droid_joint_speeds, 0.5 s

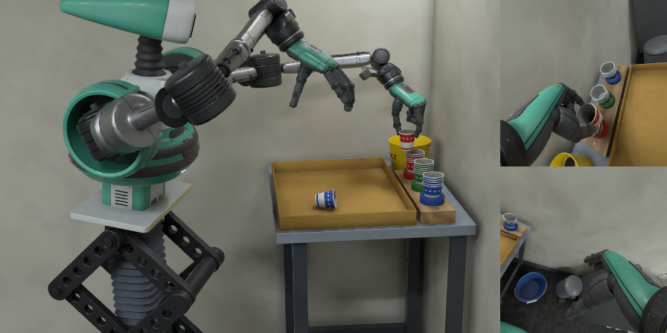R joints 121 28 -77 110 -98 100 -100, 431 -6 387, 0 0 -100, 100 0 0, 96, tips 15 -12 123, 21 106 124, 4 106 125, -13 107 122, -28 104 102. L joints 88 69 -76 55 112 -66 -47, 571 532 177, 1 -3 -100, -89 45 -2, 24, tips 15 -20 124, 15 -74 125, 6 -44 66, -10 -41 59, -22 -41 54. Torso joints 251. Base. Camera 719 -1469 748, -28 91 -32, 96 28 -4

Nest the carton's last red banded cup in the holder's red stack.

[0.00, 0.00, 0.00, 0.00, 0.00, 0.00, 0.00, 0.00, 0.000, 0.000, 0.000, 0.000, 0.000, 0.000, 0.000, 0.000, 0.000, 0.000, 0.000, 0.000, 0.000, 0.000, 0.000, 0.07, -0.31, 0.04, -0.61, -0.03, -0.12, -0.22, 0.79, 0.000, 0.003, -0.001, -0.001, -0.003, 0.001, 0.000, 0.002, 0.005, 0.000, 0.000, 0.002, 0.000, 0.000, 0.002, 0.000, 0.000, 0.000, 0.000]
